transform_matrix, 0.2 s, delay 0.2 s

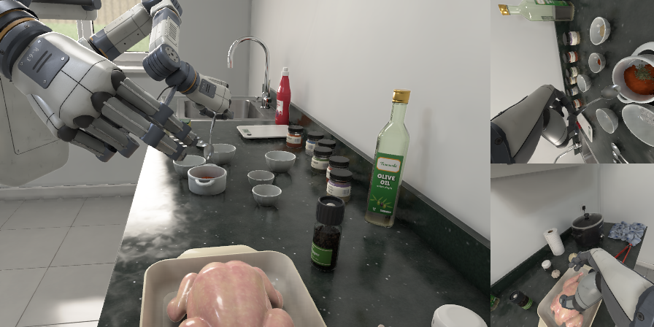R 557 -290 285, 50 56 -66, 74 -68 -1, 59, tips 14 10 124, 24 83 126, 7 83 125, -10 40 66, -21 39 59. L 412 252 173, -22 77 -60, -98 -17 13, 0, tips 18 -39 106, 19 -55 108, 7 -45 63, -10 -43 56, -22 -42 51. Camera 731 -617 388, -25 91 -35, 96 27 3
right matrix: 0.451 0.737 0.504 0.557 0.483 -0.676 0.557 -0.290 0.750 -0.008 -0.661 0.285; gripper: 0.059; thumb: 0.014 0.010 0.124; index: 0.024 0.083 0.126; middle: 0.007 0.083 0.125; ring: -0.010 0.040 0.066; little: -0.021 0.039 0.059
left matrix: 0.003 -0.976 -0.217 0.412 -0.612 -0.174 0.772 0.252 -0.791 0.131 -0.598 0.173; gripper: 0.000; thumb: 0.018 -0.039 0.106; index: 0.019 -0.055 0.108; middle: 0.007 -0.045 0.063; ring: -0.010 -0.043 0.056; little: -0.022 -0.042 0.051

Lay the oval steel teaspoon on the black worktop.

right matrix: 0.451 0.737 0.504 0.557 0.483 -0.676 0.556 -0.290 0.750 -0.008 -0.661 0.285; gripper: 0.058; thumb: 0.015 0.010 0.124; middle: 0.007 0.084 0.125; ring: -0.010 0.041 0.066
left matrix: 0.022 -0.979 -0.202 0.418 -0.678 -0.163 0.717 0.236 -0.735 0.121 -0.667 0.165; thumb: 0.018 -0.044 0.103; index: 0.020 -0.051 0.105; ring: -0.010 -0.043 0.055; little: -0.022 -0.042 0.052
